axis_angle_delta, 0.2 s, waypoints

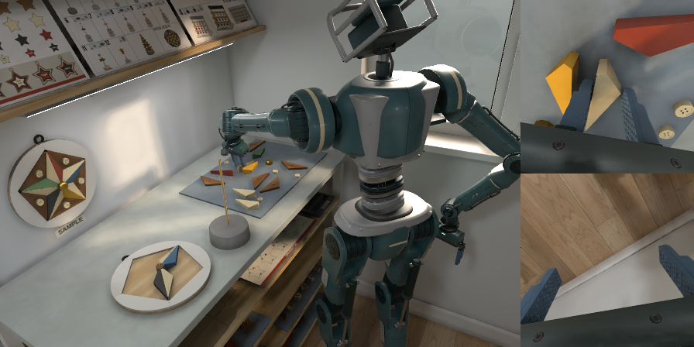R 39 -334 630, 0 2 -100, 95 33 1, 110. L 620 293 890, 11 -17 -98, 83 56 0, 33. Base. Camera -913 639 1700, 84 -24 -48, -31 -95 -8

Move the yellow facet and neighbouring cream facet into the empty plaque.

right position: 0.0 -0.1 0.1; rotation: -0.03 0.19 0.98 0.2
left position: -0.2 -0.4 3.7; rotation: 0.91 0.41 -0.02 1.4; gripper: 7.3
base: 0.0 0.0 0.0
